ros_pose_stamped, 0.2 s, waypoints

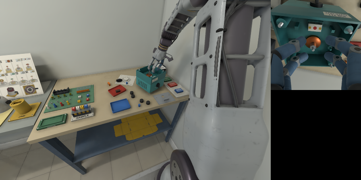R 894 -179 174, 21 15 -97, -47 88 4, 35, tips 18 -25 146, 18 26 147, -18 25 146, -18 -25 146. Base. Head -19 39. Camera 320 162 503, 74 -26 -63, -33 -94 0
pose: {position: {x: 0.8942, y: -0.1793, z: 0.1738}, orientation: {x: -0.241, y: 0.962, z: 0.050, w: 0.122}}
gripper: {position: 0.0353}
thumb: {thumb_x: 0.0183, thumb_y: -0.0254, thumb_z: 0.1464}
index: {index_x: 0.0184, index_y: 0.0259, index_z: 0.1468}
middle: {middle_x: -0.0184, middle_y: 0.0253, middle_z: 0.1465}
ring: {ring_x: -0.0184, ring_y: -0.0246, ring_z: 0.1461}
base: {forward: 0.0000, left: 0.0000, turn_left: 0.000}
head: {pan: -0.334, tilt: 0.677}

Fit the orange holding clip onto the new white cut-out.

pose: {position: {x: 0.8959, y: -0.1746, z: 0.1847}, orientation: {x: -0.236, y: 0.963, z: 0.049, w: 0.122}}
gripper: {position: 0.0356}
thumb: {thumb_x: 0.0183, thumb_y: -0.0258, thumb_z: 0.1465}
middle: {middle_x: -0.0184, middle_y: 0.0257, middle_z: 0.1460}
ring: {ring_x: -0.0184, ring_y: -0.0256, ring_z: 0.1462}
